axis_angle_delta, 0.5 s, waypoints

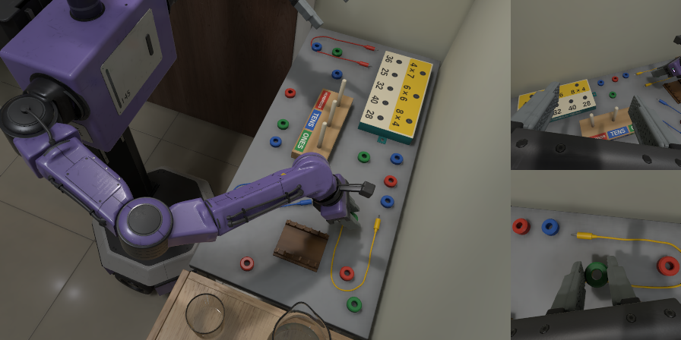R 684 -53 72, 53 17 -83, 31 -95 0, 32. L 482 302 334, 84 -25 -48, -38 -91 -18, 94. Camera 629 -547 974, -19 49 -85, 93 38 1

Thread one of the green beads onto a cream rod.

right position: -7.2 10.3 6.6; rotation: -0.02 0.03 1.00 8.1; gripper: 0.0
left position: 0.0 0.1 0.0
